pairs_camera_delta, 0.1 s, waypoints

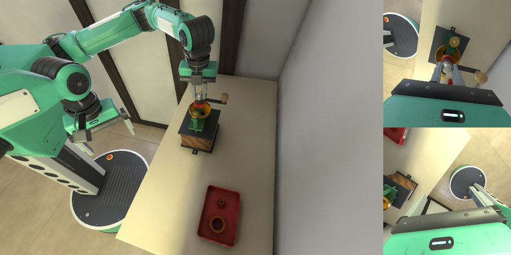R -224 36 485, 6 60 80, -86 44 -27, 110. L 26 -115 609, 6 60 80, 99 8 -14, 25. Base. Camera 1474, -6 -60 -80

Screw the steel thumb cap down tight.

R: position x=+0 y=+0 z=-1 rotation rx=+0.0 ry=-0.4 rz=-0.8 | L: position x=+0 y=+0 z=+1 rotation rx=+2.0 ry=+17.9 rz=+24.0 grip=-25 | base forward=+0 left=+0 turn_left=+0.0
